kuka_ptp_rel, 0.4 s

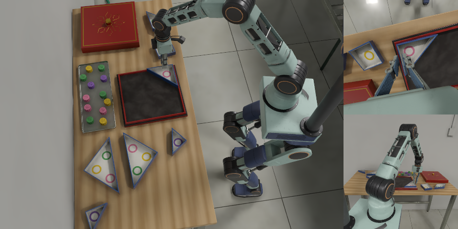R joints 21 39 -1 90 0 50 -38, 541 -202 67, 0 0 -100, -28 96 -1, 14. Torso joints 311. Base. Camera 422 797 1378, 4 -48 -88, -100 -7 -1

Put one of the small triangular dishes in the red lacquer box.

PTP_REL {A1 -1.91, A2 -5.90, A3 6.35, A4 9.44, A5 -4.84, A6 -3.05, A7 -14.55}
GRIP(22.0)
